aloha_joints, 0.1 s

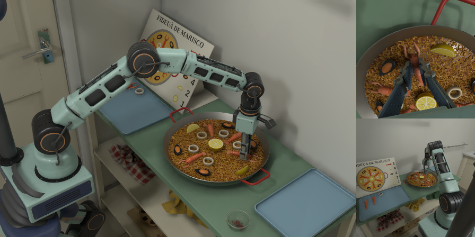R joints 17 51 -18 64 15 67 25, 597 -282 822, 1 0 -100, -86 -50 -1, 18. Torso joints 231. Base. Camera -302 -1101 1898, 47 63 -61, 80 -59 0
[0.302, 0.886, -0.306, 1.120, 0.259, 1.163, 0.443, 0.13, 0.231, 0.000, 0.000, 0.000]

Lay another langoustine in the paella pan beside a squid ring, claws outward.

[0.302, 0.888, -0.306, 1.119, 0.259, 1.165, 0.442, 0.09, 0.231, 0.000, 0.000, 0.000]
